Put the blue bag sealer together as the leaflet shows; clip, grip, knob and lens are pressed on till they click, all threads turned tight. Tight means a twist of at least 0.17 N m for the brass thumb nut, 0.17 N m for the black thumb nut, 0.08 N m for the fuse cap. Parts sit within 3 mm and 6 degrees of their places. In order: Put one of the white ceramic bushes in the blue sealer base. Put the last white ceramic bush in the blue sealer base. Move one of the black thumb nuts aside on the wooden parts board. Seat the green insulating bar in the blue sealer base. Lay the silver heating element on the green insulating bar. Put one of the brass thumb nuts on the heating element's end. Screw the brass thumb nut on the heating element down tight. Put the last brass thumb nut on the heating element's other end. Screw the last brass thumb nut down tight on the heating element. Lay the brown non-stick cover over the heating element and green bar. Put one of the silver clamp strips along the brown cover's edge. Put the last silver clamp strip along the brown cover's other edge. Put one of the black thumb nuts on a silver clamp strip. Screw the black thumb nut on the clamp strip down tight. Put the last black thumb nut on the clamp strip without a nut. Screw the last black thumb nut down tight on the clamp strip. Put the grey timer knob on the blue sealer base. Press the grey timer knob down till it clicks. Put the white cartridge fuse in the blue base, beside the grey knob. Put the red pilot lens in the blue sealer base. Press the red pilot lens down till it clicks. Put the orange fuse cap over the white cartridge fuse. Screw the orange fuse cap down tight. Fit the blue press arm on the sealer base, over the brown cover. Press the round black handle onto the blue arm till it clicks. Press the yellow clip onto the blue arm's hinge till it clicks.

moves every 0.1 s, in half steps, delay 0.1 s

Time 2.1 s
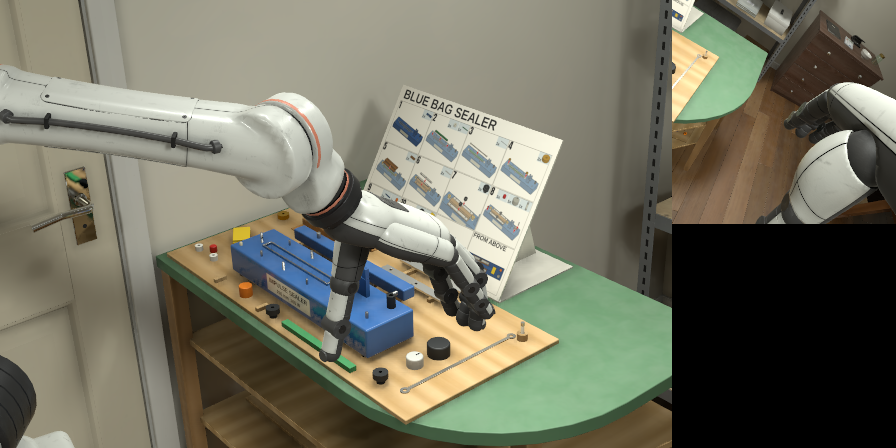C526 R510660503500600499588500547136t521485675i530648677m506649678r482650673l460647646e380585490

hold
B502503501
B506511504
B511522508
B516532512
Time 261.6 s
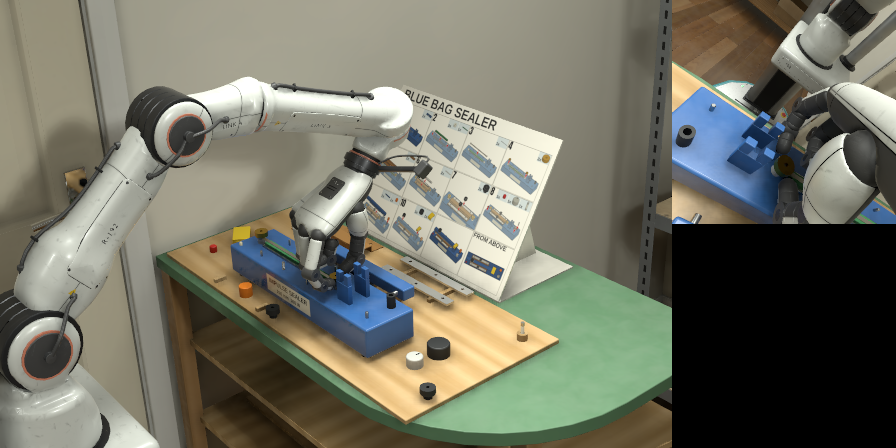C526 R488722640498600499421498438008t509545654i539587657m509562602r486558591l470557582e434633603

Rt503508499i497492498l500500501
Rt506508499i495492498m500500502
Rt507505500r500500501l501500501
Rt506503499i496496498
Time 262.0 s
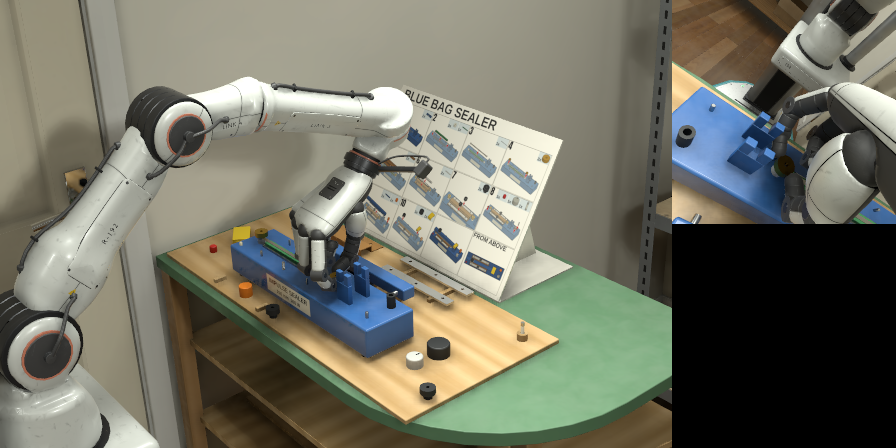C526 R488722640498600499421498438000t509553654i539580657m509563605r486558593l469557583e434633603

Rt507502499i496497498r500500501
Rt507501498i494498497l500500501
Rt509501498i494498497
Rt509502498i493497497m500500501
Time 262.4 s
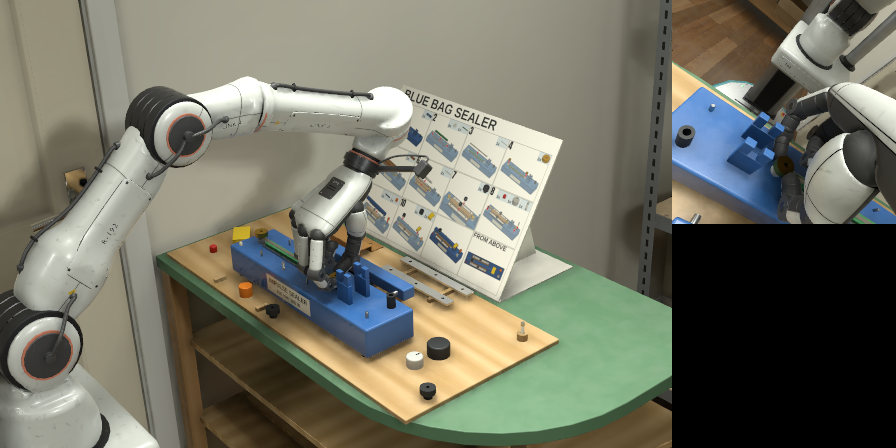C526 R488722640498600499421498438002t514550654i535583657m509563605r486558594l470557584e434633603

Rt509503498i494496498
Rt509504498i495496498
Ri496495498
Rt503498500i497502500r500500501
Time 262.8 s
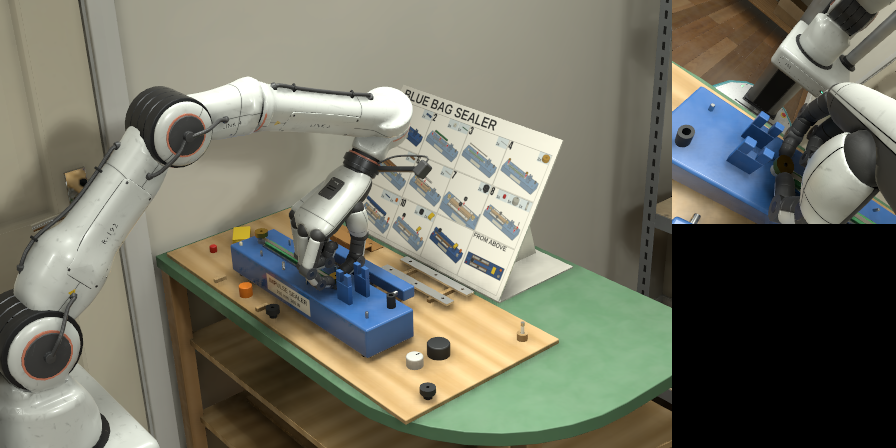C526 R488722640498600499421498438006t521547654i528585657m509563606r486558594l470557584e434633603

Rt502495500i499505500
Rt501494500i501505500
Rt496496500i504503500
Rt490500500i510499500
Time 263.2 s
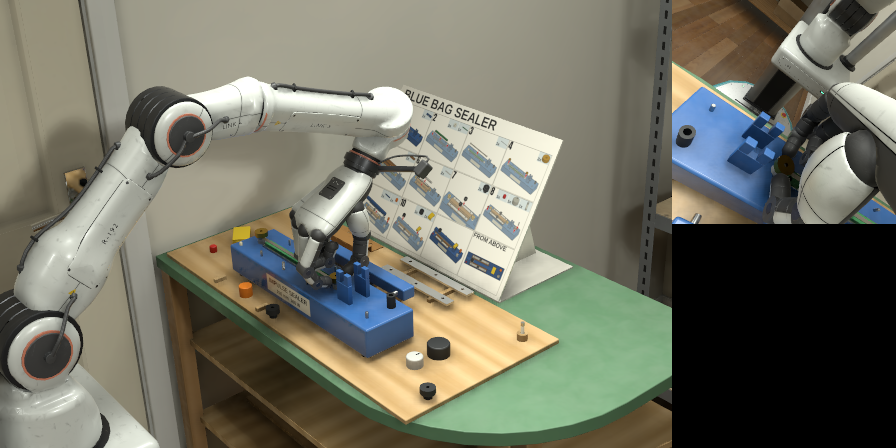C526 R488722640498600499421498438013t524542654i525590657m509563606r486558595l470557585e434633603

Rt485505500i514495500
Rt486508500i512493500
Rt493508499i506494499
Rt501508499i499493498
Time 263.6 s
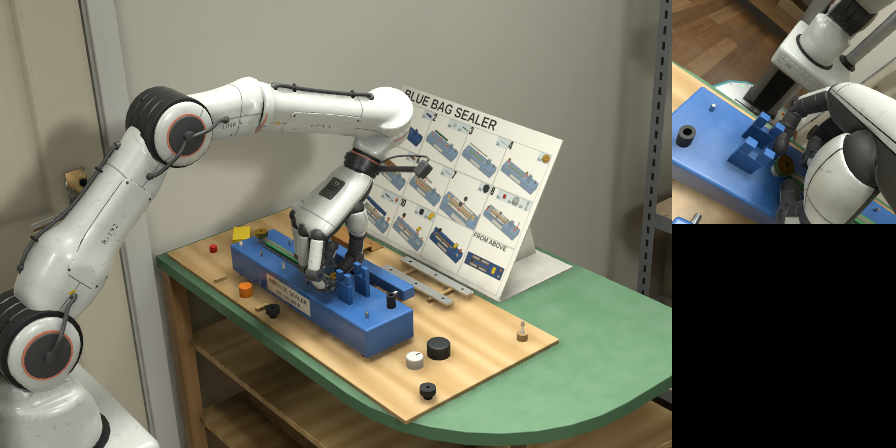C526 R488722640498600499421498438008t509545655i540586657m509563606r486558595l470557585e434633603

Rt505508499i495492498
Rt507506499i495493498
Rt505503500
Rt506502499i496497498
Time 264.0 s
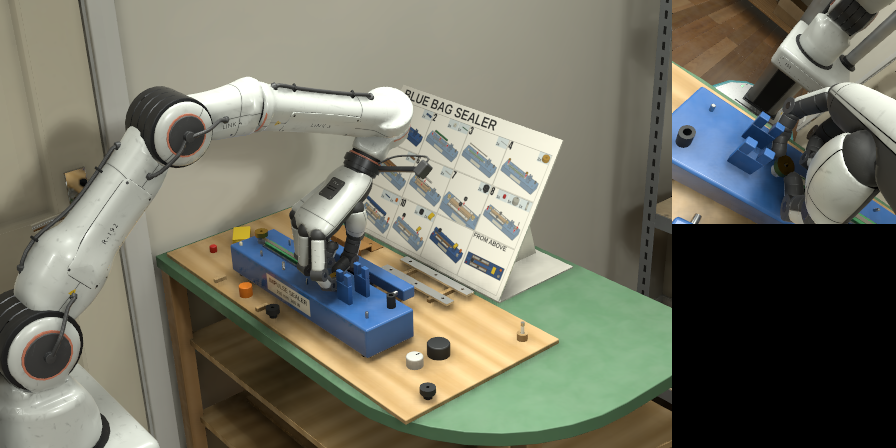C526 R488722640498600499421498438000t510553654i539580656m509563606r486558595l470557585e434633603

Rt507501499i495498498
Rt508501498i494498497
Rt509501498i493498497
Rt510502498i494497498
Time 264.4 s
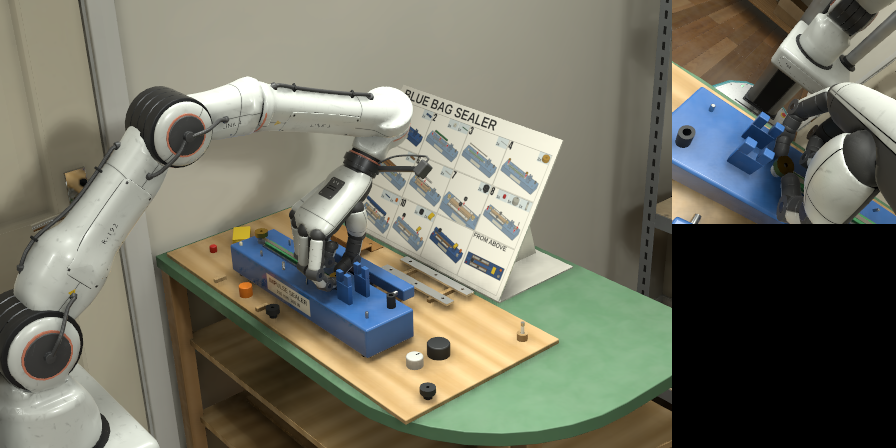C526 R488722640498600499421498438003t514549654i534583657m509563606r486558595l470557585e434633603

Rt509503498i494496498
Rt509504498i496495498
Rt504498500i496501500
Rt502497500i498504500
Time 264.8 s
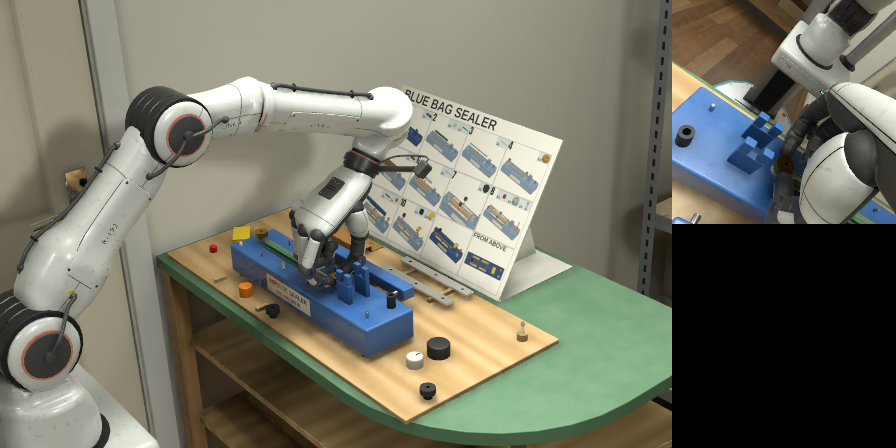C526 R488722640498600499421498438007t522546654i527585657m509563606r486558595l470557585e434633603

Rt501495500i500506500
Rt498496500i502504500
Rt493498500i508501500
Rt487503500i513496500
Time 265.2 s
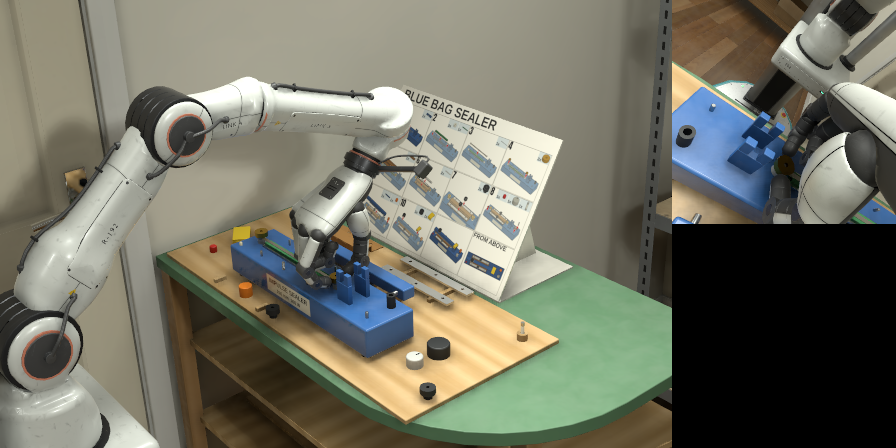C526 R488722640498600499421498438014t524541654i526591657m509563606r486558595l470557585e434633603

Rt485507500i514493500
Rt490508500i508493500
Rt497507500i501493499
Rt504508499i496493498
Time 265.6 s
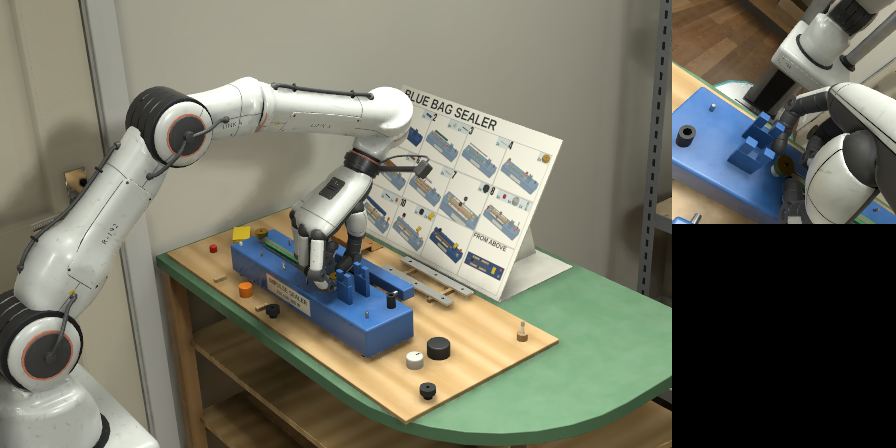C526 R488722640498600499421498438004t507548654i542584657m509563606r486558595l470557585e434633603

Rt506508498i495492497
Rt506504499i496495498
Rt505502499i496496498
Rt506501499i495497498
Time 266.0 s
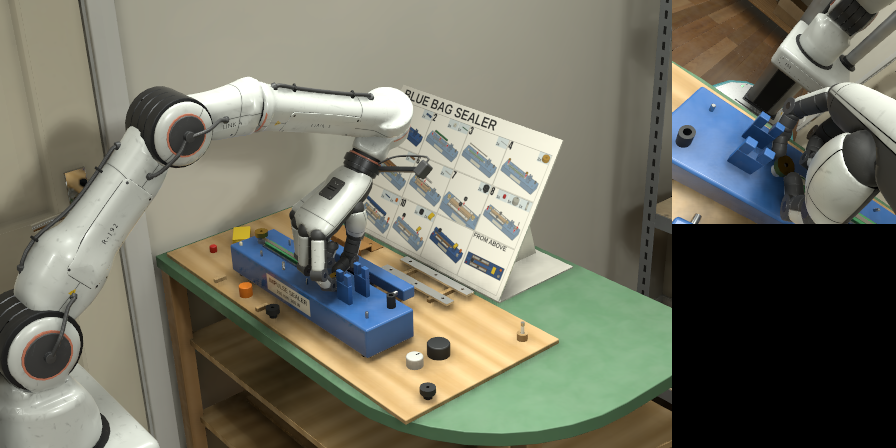C526 R488722640498600499421498438000t510552654i538580656m509563606r486558595l470557585e434633603

Rt508501499i495498498
Rt509501498i494498497
Rt510502498i494498497
Rt510503498i494497498
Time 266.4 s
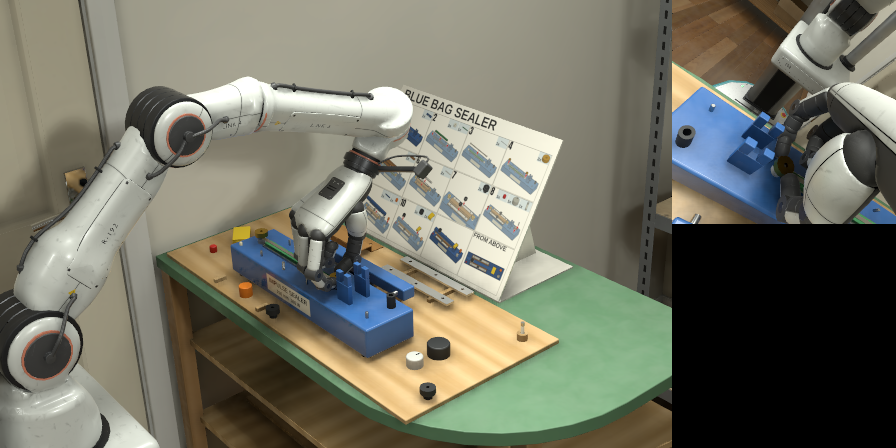C526 R488722640498600499421498438004t515548654i533584657m509563606r486558595l470557585e434633603

Rt510504498i495496498
hold
Rt503497500i497502500
Rt502494500i499505500
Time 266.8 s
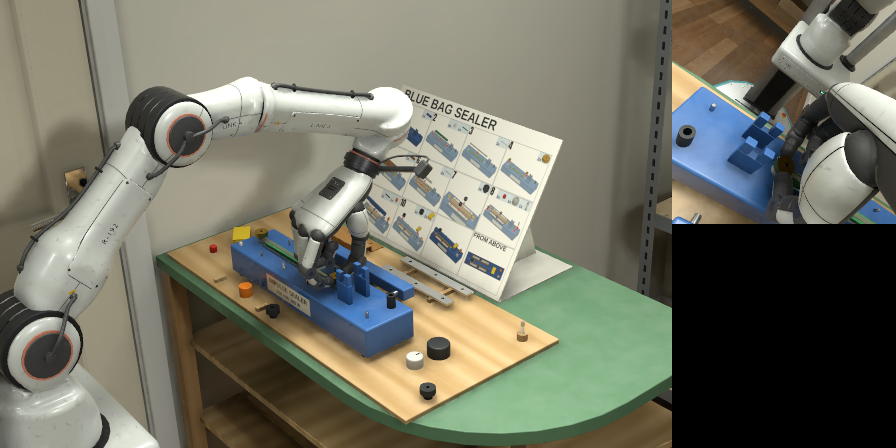C526 R488722640498600499421498438007t523546654i526586657m509563606r486558595l470557585e434633603

Rt500494500i500505500
Rt495497500i505503500
Rt488502500i511499500
Rt485506500i514495500
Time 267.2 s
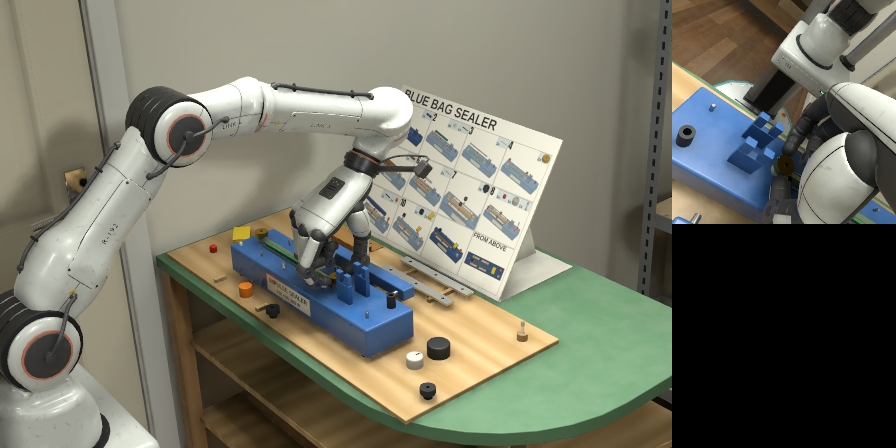C526 R488722640498600499421498438015t521541654i529591657m509563606r486558595l470557585e434633603

Rt487507500i511493500
Rt495507499i504493499
Rt502508499i498492498
Rt506509499i495492498
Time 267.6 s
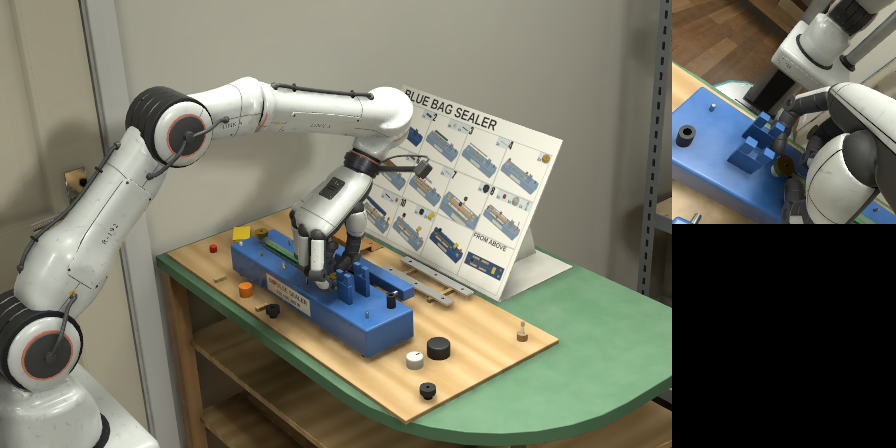C526 R488722640498600499421498438004t506548654i542584657m509563606r486558595l470557585e434633603

Rt507505499
Ri496496498
Rt506502499i496497498
Rt507501499i495498498
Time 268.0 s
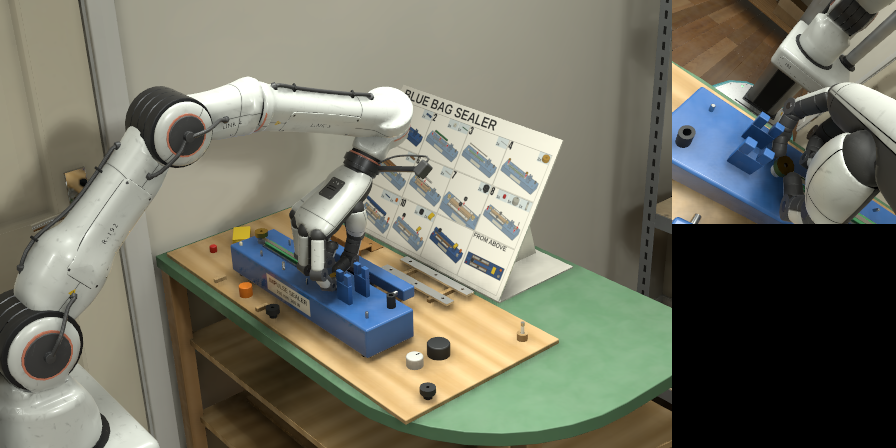C526 R488722640498600499421498438000t511552654i538580657m509563606r486558595l470557585e434633603

Rt509501499i494498498
Rt510501498i493498497
Rt510502498i493497497
Rt510503498i494496498
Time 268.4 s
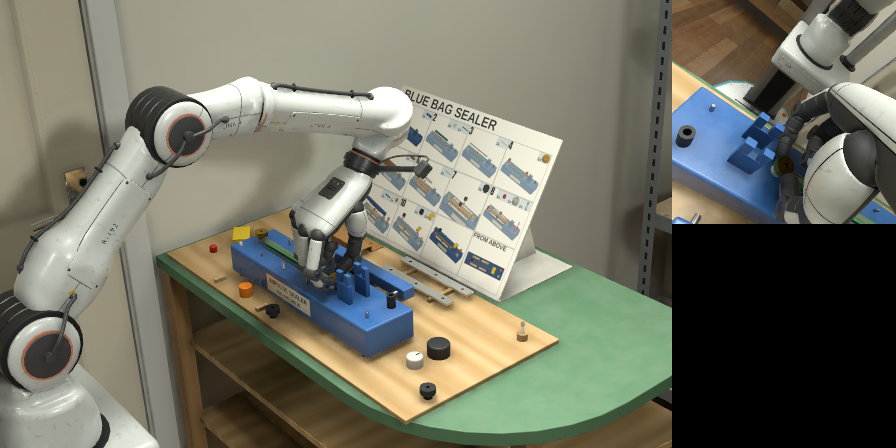C526 R488722640498600499422498438003t515549654i532584657m509563606r486558595l470557585e434633603

Rt509504498
Rt505498500i497501500
Rt504495500i499504500
R499498499t502494500i499506500
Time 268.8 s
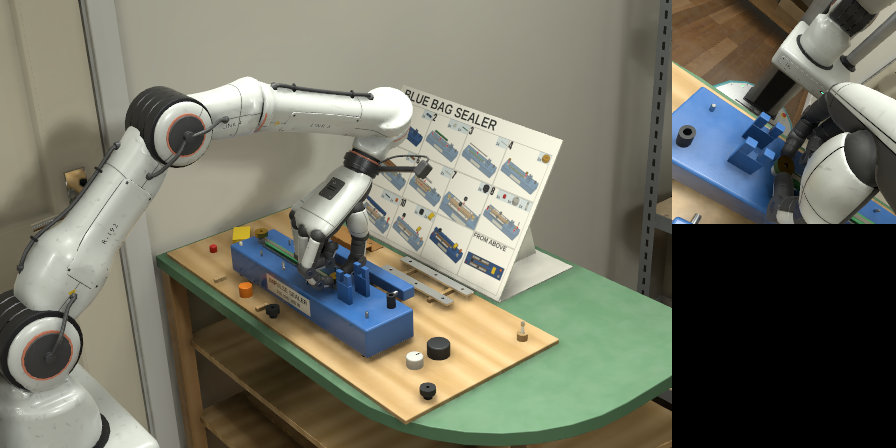C526 R488722639498600499422498438008t522546654i526586657m509563606r486558595l470557585e434633603

Rt498496500i503504500
Rt491500500i509500500
Rt486505500i514496500
Rt485507500i513493500
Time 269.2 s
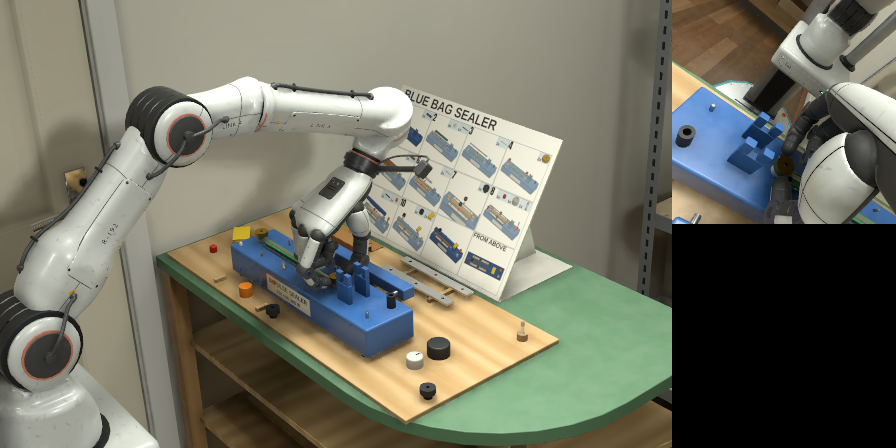C526 R488722640498600499421498438015t520541654i529591657m509563606r486558595l470557585e434633603

Rt492507500i507493499
Rt499507499i500493498
Rt505508499i496492498
Rt506508499i495492498
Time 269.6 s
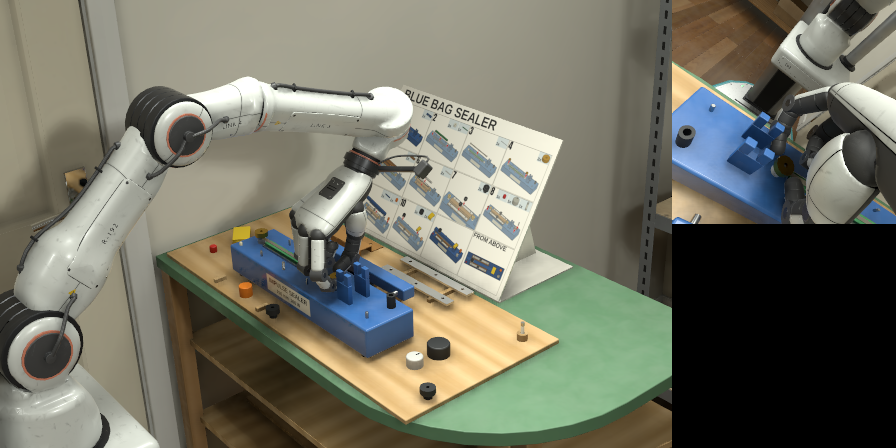C526 R488722640498600499421498438003t507549654i541583656m509563606r486558595l470557585e434633603

Rt506504500i496495499
Rt506503499i496497498
Rt507502498i495497497
Rt509502498i494498497
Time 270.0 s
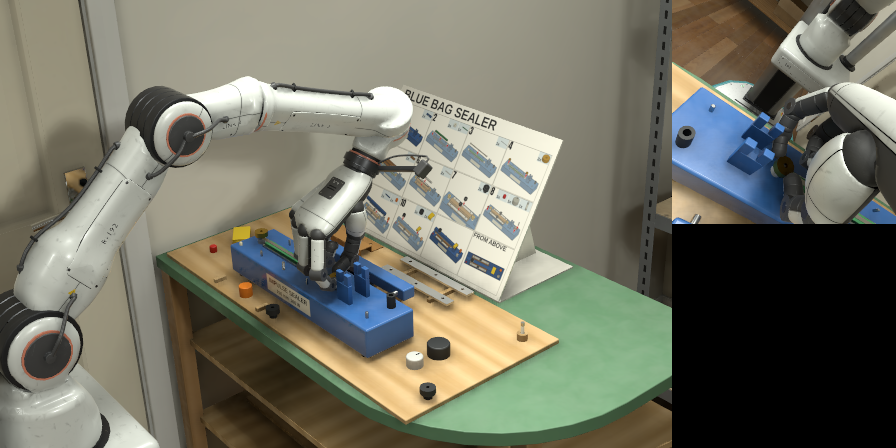C526 R488721640498600499421498438000t510552655i538581657m509563606r486558595l470557585e434633603

Rt510501498i493497497
Rt512502498i494497497
Rt511502498i494496498
Rt511503498i495496498
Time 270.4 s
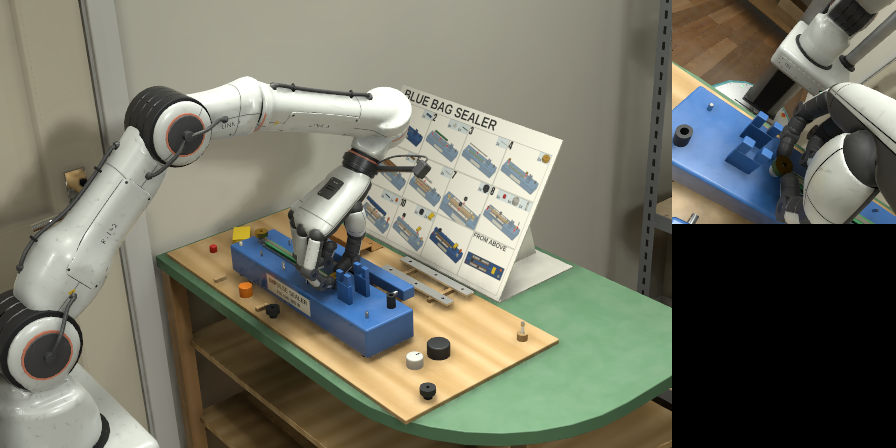C526 R488722640498600499422498438004t515549654i531584656m509563606r486558595l470557585e433633603

Rt508505498
Rt504497500i498503500
Rt503494500i499506500
Rt500495500i501505500
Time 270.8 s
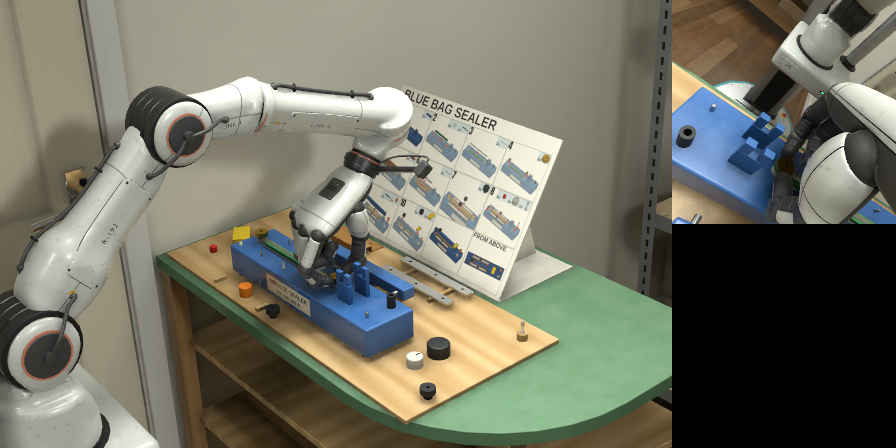C526 R488722639498600499422498438008t522545654i525586657m509563606r486558595l470557585e434633603

Rt494498500i506502500
Rt487502500i512498500
Rt485506500i514494500
Rt489507500i510493500
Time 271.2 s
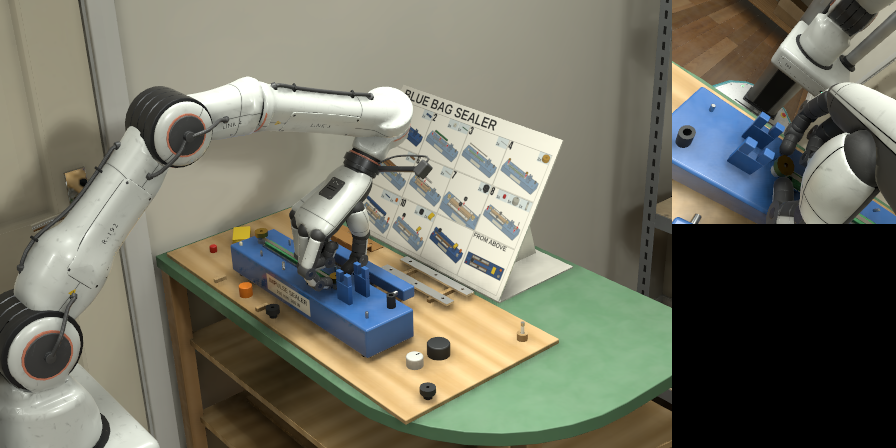C526 R488722640498600499421498438014t517542654i532590657m509563606r486558595l470557585e434633603

Rt496508500i503493499
Rt503508499i497493498
Rt506508499i495492498
Rt506505499
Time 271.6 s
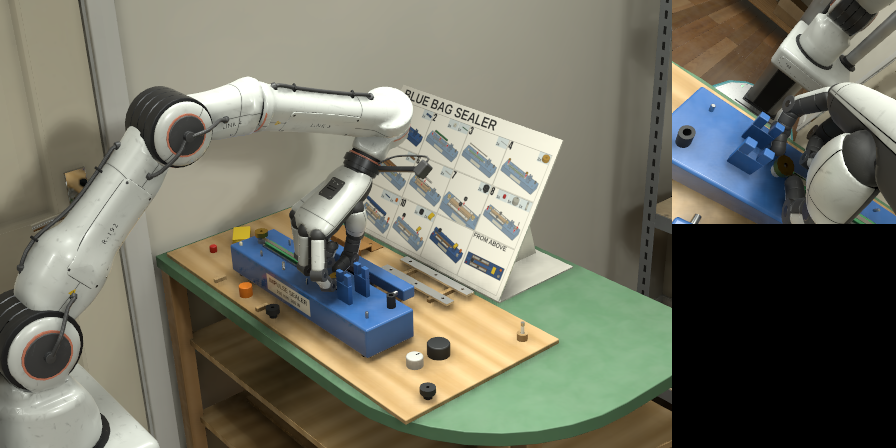C526 R488722640498600499421498438000t509552654i540581656m509563606r486558595l470557585e434633603

Rt506503499i497496498
Rt507502499i496497498
Rt508501498i494498497
Rt509501498i493498497
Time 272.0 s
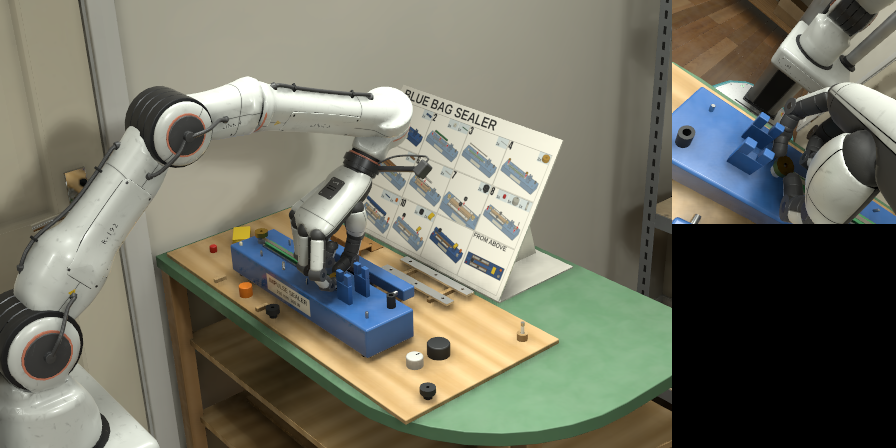C526 R488722640498600499421498438000t510551654i538581657m509563606r486558595l470557585e434633603

Rt511501498i493497497
Rt512502499i494497498
Rt512502498i495496498
Rt510504498i496496498
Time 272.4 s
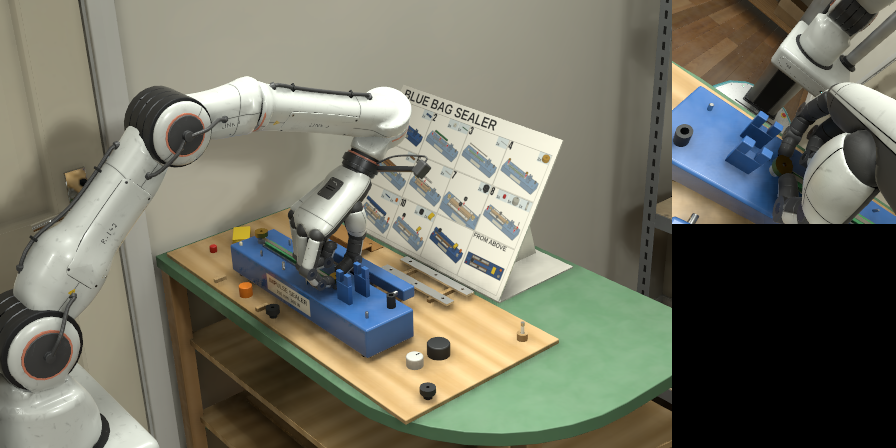C526 R488722640498600498422498438006t518547654i529585657m509563606r486558595l470557585e433633603

Rt505504498i498496498
Rt503500499i499500499
Rt502495500i499505500
Rt502494500i499506500
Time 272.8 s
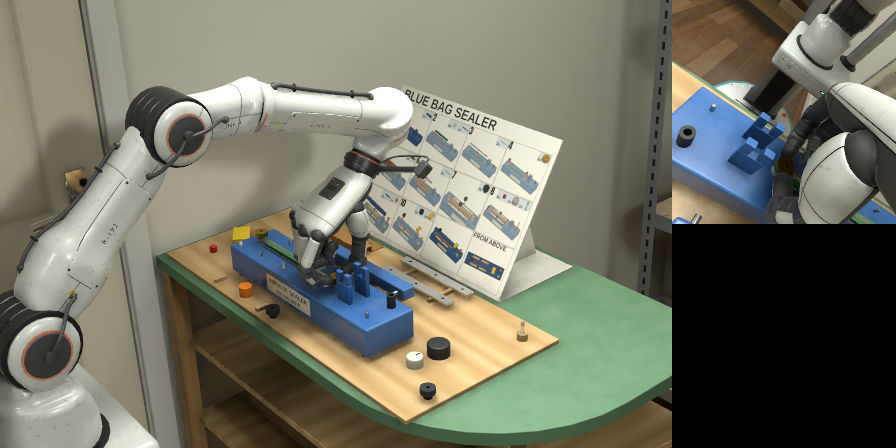C526 R488722639498600499422498438009t523545654i525586656m509563606r486558595l470557585e434633603

hold
Ri500502500
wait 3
Rt500501501i499501500m500499499r500500499l500499500
Rr500499499
R499498499500498500500t501502500i499500500
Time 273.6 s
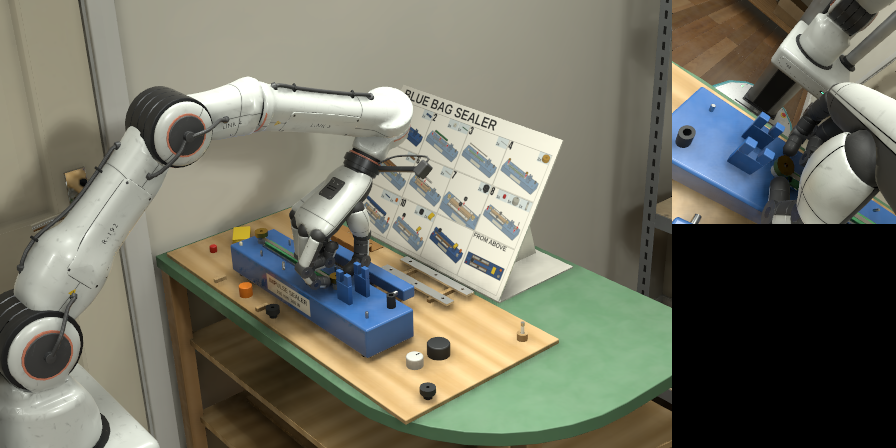C526 R488722640498600499421498438016t524540655i524592656m509563606r486558594l469556585e434633603

R499498499500486500500t500502500i500499500
R499500499500470500500t500501500l501500500
R497500497500450500500
R497498497500440497500
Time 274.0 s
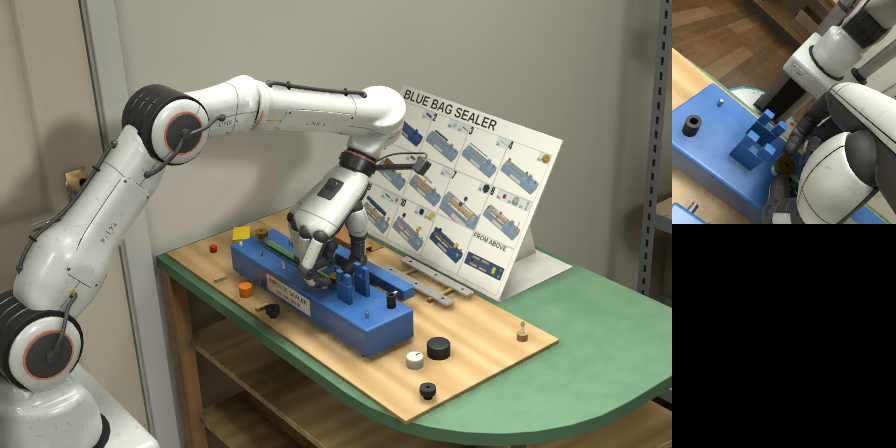C526 R488722639498600499437498422014t524542655i524592657m509562605r486557594l470556585e431632604

R497498497499448499500
R499500496499462499500
R500500497500478500500
hold
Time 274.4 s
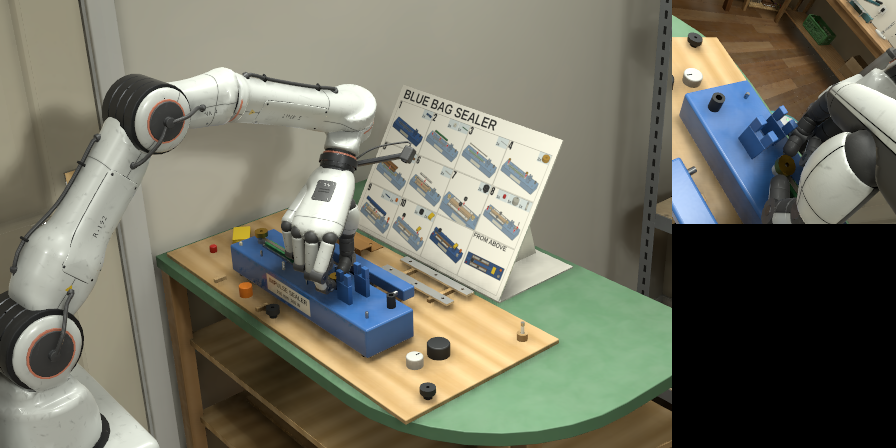C526 R488722639499600498463498407014t524542655i524592657m509562605r486557594l470556584e425628604

R499498499
hold
Rt500502500i500497500
Rt500504500i501495500
Rt500504500i501495500
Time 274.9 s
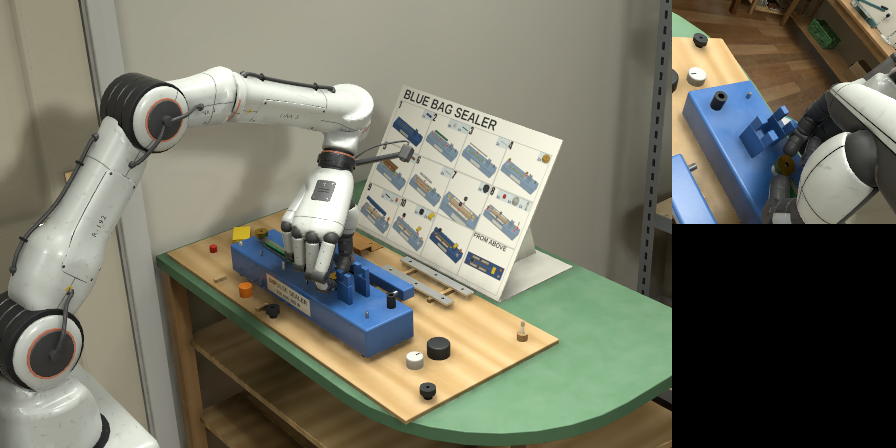C526 R488722639499600498463498407012t524542655i525590657m509562605r486557594l470556584e425628604

Rt500503500i501495500
Rt500501499i500498499
Rt501507496i501492496m500500497r500501497l500500497
Rt501513494i502487493m500499495r500500496l501500496
Rt502515493i503485492r500500496
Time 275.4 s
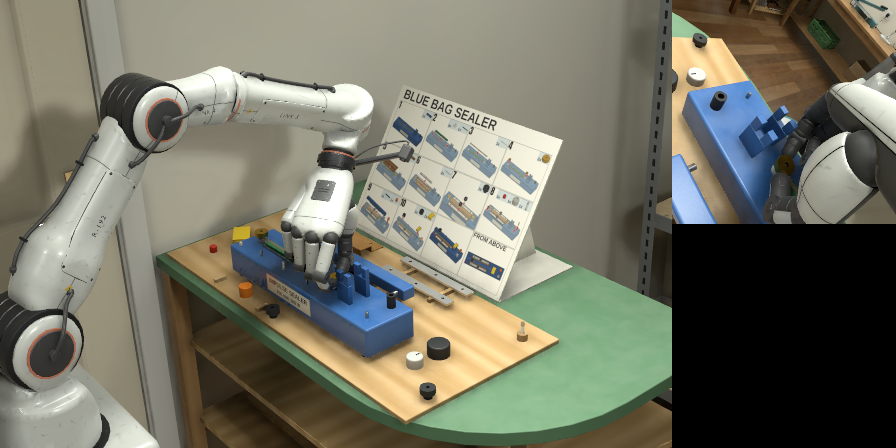C526 R488722639499600498463498407008t525545654i525587656m509562604r486557593l470556584e425628604

Rt501516494i503485493m500500495r500500496l501501496
Ri503485493m500500495r500500496
Rm500500496r500501496l501501497
Rm500500496r500501496l500501497
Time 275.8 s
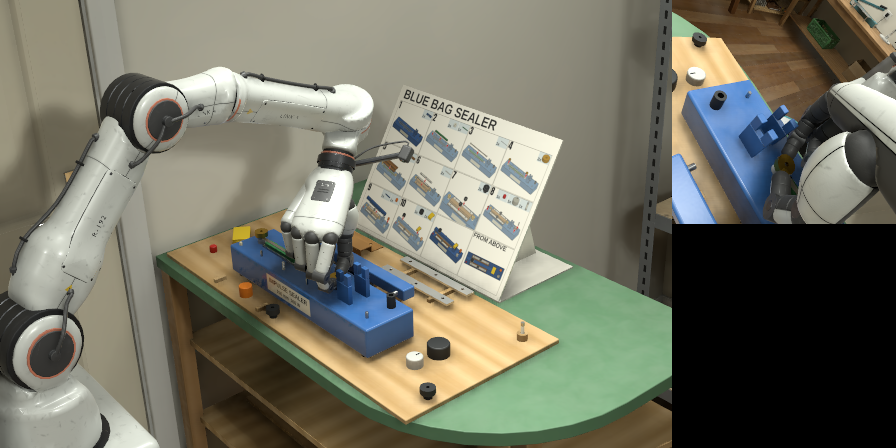C526 R488722639499600498463498407006t525546654i526586656m509562597r486557587l470557579e425628604

Rm500500496r499501496l500501497
R500498497500502500500
R500498497500508500500m500501497r499501497l500501497
R500498497500514500500
